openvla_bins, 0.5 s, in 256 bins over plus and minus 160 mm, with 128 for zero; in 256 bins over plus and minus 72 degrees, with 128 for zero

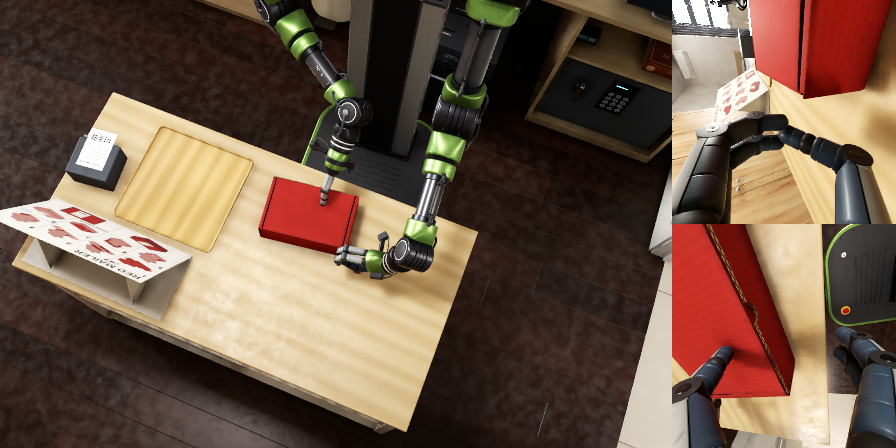R -2 -109 1835, -7 51 86, 46 -75 48, 112, tips 0 -66 145, 12 63 147, -12 63 147. L 3 93 1755, -91 -6 40, 33 47 82, 0, tips 0 4 128, 12 -5 130, -12 -6 130. Base. Camera 2548, 1 -32 -95

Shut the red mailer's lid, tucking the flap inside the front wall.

128 129 130 128 128 128 194 128 131 129 128 128 128 128 128 128 128 128 128 128 128 128 0 128 128 128 128 128 128 128 128 128 128 128 128
